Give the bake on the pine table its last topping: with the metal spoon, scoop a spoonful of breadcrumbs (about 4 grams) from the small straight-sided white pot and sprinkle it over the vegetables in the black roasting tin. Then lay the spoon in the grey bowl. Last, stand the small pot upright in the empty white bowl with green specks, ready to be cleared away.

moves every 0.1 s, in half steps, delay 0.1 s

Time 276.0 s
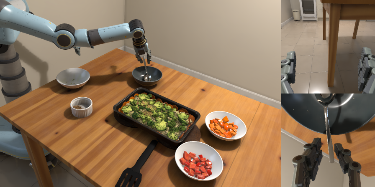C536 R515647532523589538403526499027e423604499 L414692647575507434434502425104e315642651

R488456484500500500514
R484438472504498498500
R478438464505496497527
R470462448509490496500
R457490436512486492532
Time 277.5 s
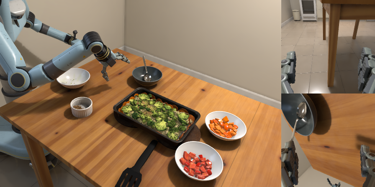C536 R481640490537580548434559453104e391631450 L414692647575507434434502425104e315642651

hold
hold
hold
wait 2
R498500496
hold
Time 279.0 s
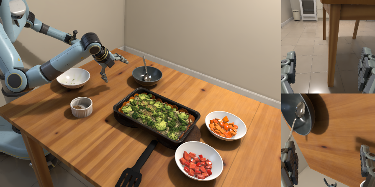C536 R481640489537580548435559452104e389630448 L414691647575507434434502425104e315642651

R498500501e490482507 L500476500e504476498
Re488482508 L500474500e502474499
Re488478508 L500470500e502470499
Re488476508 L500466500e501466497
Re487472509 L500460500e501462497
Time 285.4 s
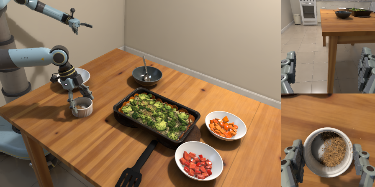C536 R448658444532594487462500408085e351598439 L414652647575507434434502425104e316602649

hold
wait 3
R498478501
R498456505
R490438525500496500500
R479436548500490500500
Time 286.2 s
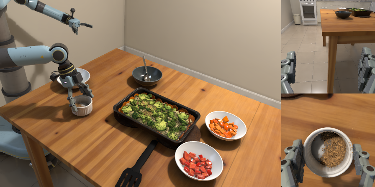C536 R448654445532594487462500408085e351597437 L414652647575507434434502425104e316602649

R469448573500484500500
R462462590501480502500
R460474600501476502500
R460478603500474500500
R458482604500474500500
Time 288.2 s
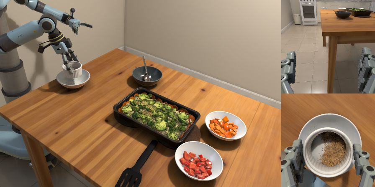C536 R429644497534594503510500400085e335614479 L414652647575507434434502425104e316602649

R502544499
R500534500
R500524500
R500518500
R498510501
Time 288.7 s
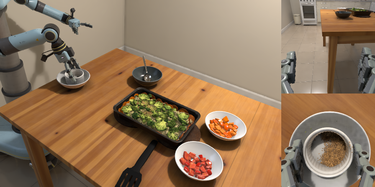C536 R430654497534594503510500400085e333613479 L414652647575507434434502425104e316602649

hold
R500502500
hold
hold
hold
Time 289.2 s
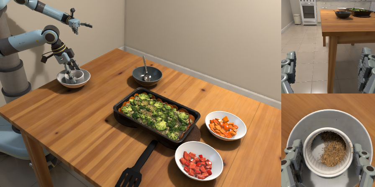C536 R430655497535594504510500400085e332613479 L414652647575507434434502425104e316602649

hold
R500502500500498500511
R500498500500498500512
R500482500
R497460499498500501506
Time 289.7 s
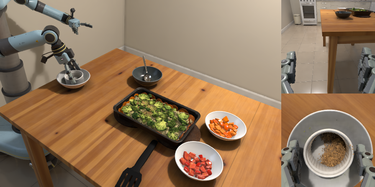C536 R430655497535594504510500401097e332613479 L414652647575507434434502425104e316602649

R493438499
R488422499
R486408498
R483404497501502502504
R486418498
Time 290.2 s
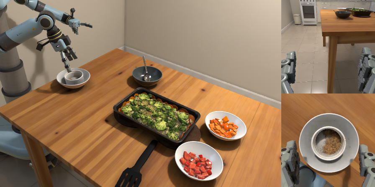C536 R427637496535594503511500401102e335614478 L414652647575507434434502425104e316602649

R488438499
R493466499500500500500
hold
hold
hold
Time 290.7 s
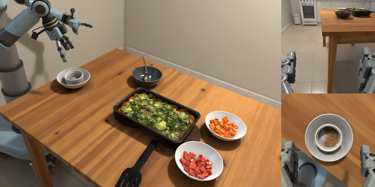C536 R425626496534594503510500400104e339614477 L414652647575507434434502425104e316602649

hold
hold
hold
hold
hold
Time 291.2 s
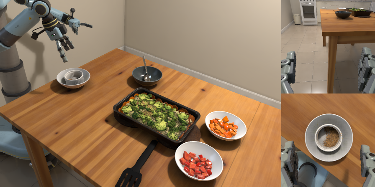C536 R425626496534594503510500400104e339614477 L414652647575507434434502425104e316602649

hold
hold
hold
hold
hold
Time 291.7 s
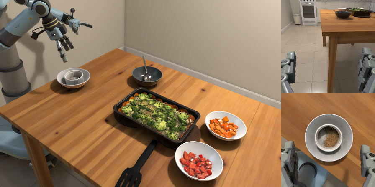C536 R425626496534594503510500400104e339614477 L414652647575507434434502425104e316602649

done
